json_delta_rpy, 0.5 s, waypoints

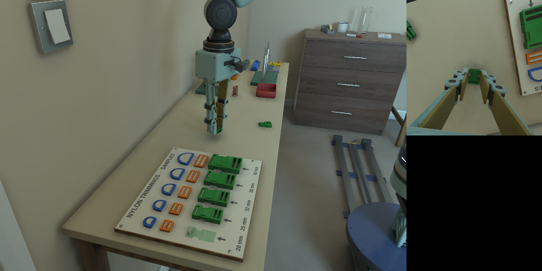R 810 299 49, 1 0 -100, 39 92 1, 28. Camera 605 1148 484, 24 -84 -48, -96 -28 1

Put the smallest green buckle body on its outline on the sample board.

{"arm": {"position": {"x": -11.3, "y": 67.6, "z": 20.6}, "rotation": {"roll": -0.2, "pitch": 0.3, "yaw": 4.3}, "grip": 0.12}}
